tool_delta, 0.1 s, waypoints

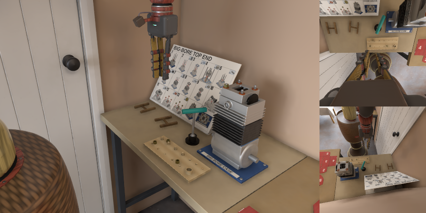R 9 274 814, 1 100 0, 60 0 -80, 22. Base. Camera 562, 0 44 90, 100 0 0

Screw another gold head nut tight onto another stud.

R485479541501500430499 B500500500
